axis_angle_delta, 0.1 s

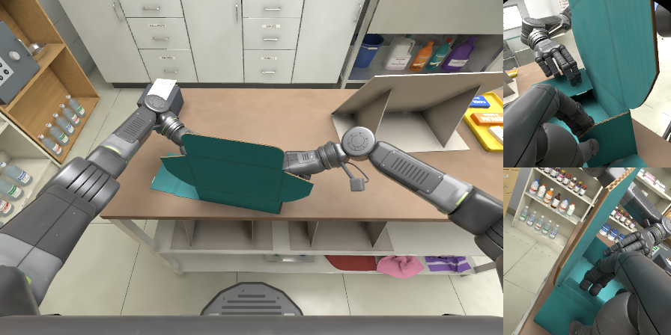R 375 -75 904, -12 35 -93, 5 94 34, 40, tips 16 22 124, 24 76 125, 6 78 125, -10 40 63, -21 39 57. L 431 132 895, -52 -26 -81, 21 88 -42, 0, tips 14 -41 123, 22 -54 125, 6 -53 124, -10 -43 56, -22 -42 51. Base. Head 0 55. Camera 63 -1 1454, 57 0 -82, 0 -100 0

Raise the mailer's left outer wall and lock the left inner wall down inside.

right position: 0.2 -0.1 -0.2; rotation: -1.00 0.04 0.00 7.3; gripper: 3.3; thumb: -0.1 0.4 -0.1; index: 0.0 -0.5 0.0; middle: 0.0 -0.3 -0.1; ring: 0.0 0.0 0.0; little: 0.0 0.0 0.0
left position: -0.3 0.0 -0.7; rotation: 0.30 0.94 0.18 1.7; thumb: -0.2 -2.4 -1.1; index: -0.3 1.8 -0.9; middle: -0.1 1.5 -1.0; ring: 0.0 0.0 0.0; little: 0.1 0.1 0.0
base: 0.0 0.0 0.0
